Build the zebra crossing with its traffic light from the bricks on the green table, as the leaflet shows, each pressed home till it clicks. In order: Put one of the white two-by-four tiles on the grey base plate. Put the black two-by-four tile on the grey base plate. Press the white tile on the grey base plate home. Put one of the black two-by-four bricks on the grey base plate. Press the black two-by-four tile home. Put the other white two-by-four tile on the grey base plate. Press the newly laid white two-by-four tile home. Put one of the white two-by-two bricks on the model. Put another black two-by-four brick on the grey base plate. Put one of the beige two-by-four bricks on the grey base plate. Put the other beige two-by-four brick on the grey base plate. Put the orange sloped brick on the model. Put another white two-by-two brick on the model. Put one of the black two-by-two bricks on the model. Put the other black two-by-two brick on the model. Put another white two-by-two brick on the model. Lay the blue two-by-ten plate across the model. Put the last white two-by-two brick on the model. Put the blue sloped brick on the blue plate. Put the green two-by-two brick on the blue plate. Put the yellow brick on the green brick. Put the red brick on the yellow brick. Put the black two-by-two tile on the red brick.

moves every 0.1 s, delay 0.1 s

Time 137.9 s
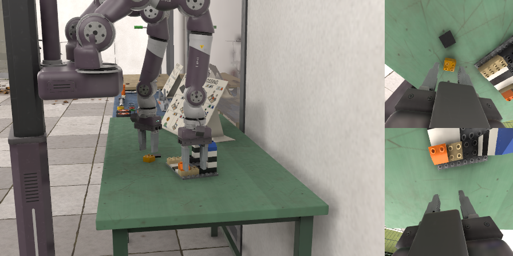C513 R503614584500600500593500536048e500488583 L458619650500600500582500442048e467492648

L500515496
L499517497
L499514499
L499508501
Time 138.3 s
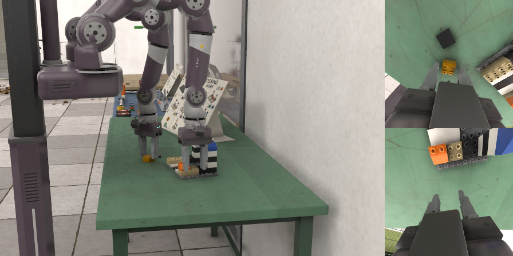C513 R503614584500600500593500536048e500488583 L458625649500600500582500442048e468498646

L499502501500500500460
L499500500500500500460
L499499500500500500469
hold
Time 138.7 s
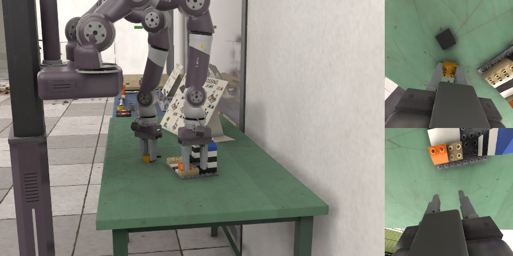C513 R503614584500600500593500536048e500488583 L458627649500600500582500442031e468500646

L499498500
L499488500499501499500
L500475500499502499500
L506459500500507500500
L515448498501513501500
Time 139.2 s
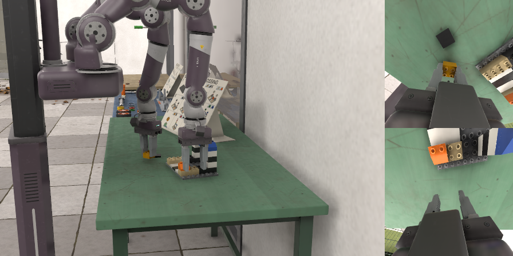C513 R503615584500600500593500536048e500488583 L459621649501600499581499441031e467494647

L529450496501517501500
L542459494500519501500
L553471492500520500500
L560480491500521500500
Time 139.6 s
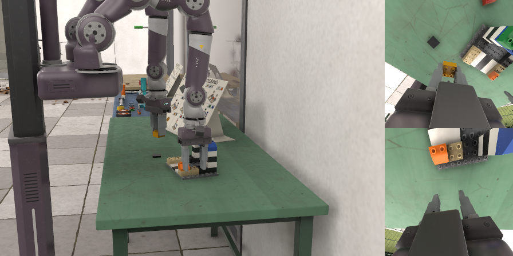C513 R503614584500600500593500536048e501488583 L471601647500600500565500424031e463474649

L560488492500519500500
L556492492500516499500
L540499494500510499500
L524505496500505499500
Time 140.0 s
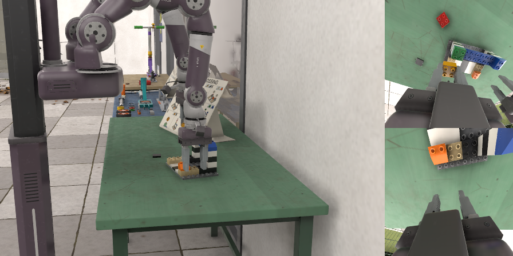C513 R503615584500600500593500536048e500488583 L497595643499600500540500408031e467475649

L510505499
L501501500500501499500
hold
hold
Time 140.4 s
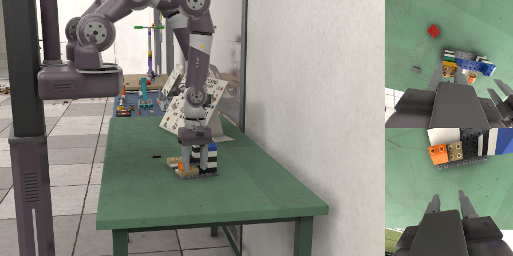C513 R503614584500600500593500536048e500488583 L504597642500600500535500406031e469478649

hold
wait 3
L498499501
hold
hold
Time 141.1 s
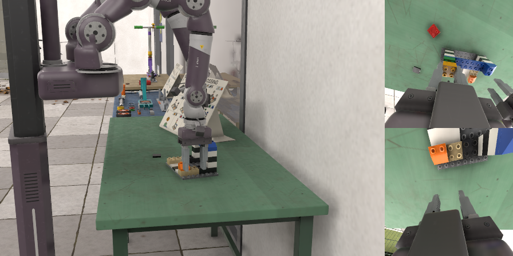C513 R503614584500600500593500536048e500488583 L504597643500600500535500406031e469478649

hold
L499502500
L498505500
L499505501
L500503501
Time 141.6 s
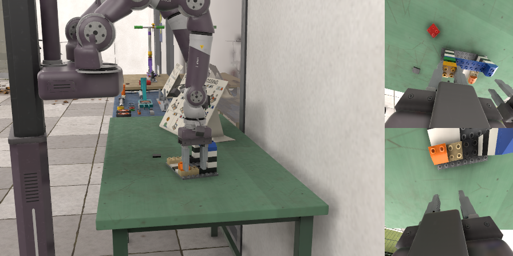C513 R503614584500600500593500536048e500488583 L503598642500600500535500406031e469479649

L500502501
hold
hold
L499502501
L499505501
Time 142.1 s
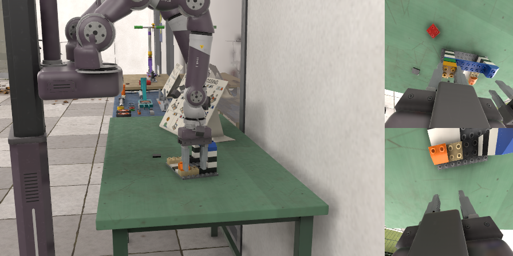C513 R503614584500600500593500536048e500488583 L504599643500600500535500406031e470480649

L499507501
L499507501
L499506501
hold
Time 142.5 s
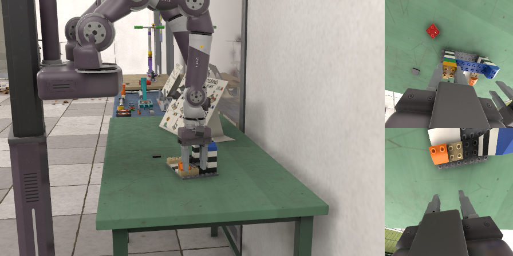C513 R502614584500600500593500536048e501488583 L504600643500600500535500406031e470481649

hold
L499503501
L499500501500500500518
L499499501
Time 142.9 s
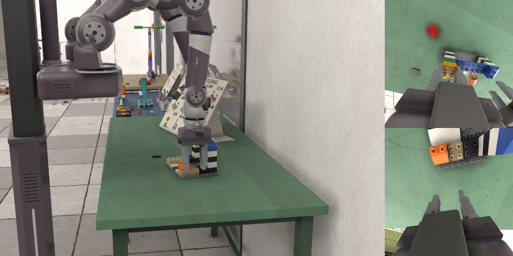C513 R503615584500600500593500536048e501488583 L504600643500600500535500406033e470481649

hold
hold
L498497500
L499489500
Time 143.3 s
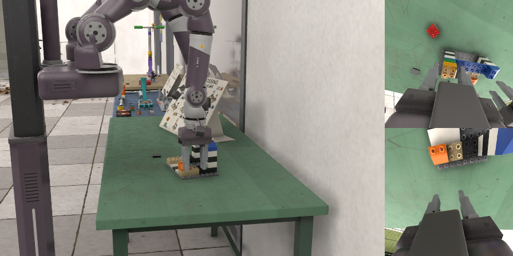C513 R503614584500600500593500536048e500488583 L504600643500600500535500406049e470481649

L502481501500501500500
L512477507500507500500
L523479515500514500500
L528496526500520500500
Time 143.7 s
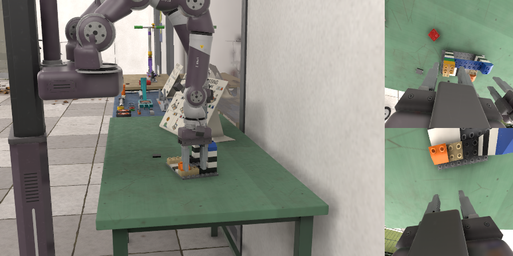C513 R503614584500600500593500536048e500488583 L508592645500600500528500404049e469477650

L526517535500524500500
L513530539500526500500
L499536538500526499500
L494542528500524499500
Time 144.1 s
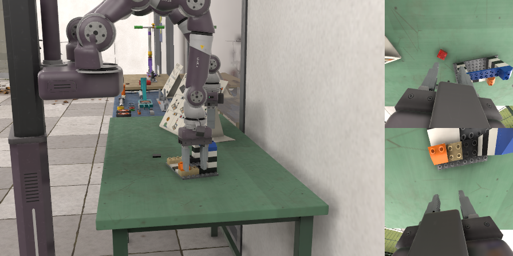C513 R503615584500600500593500536048e500488583 L516602661499600499487499401049e475488662

L495544515501521499500
L497537507501514499500
L499525502501508499500
L498512500500504499500
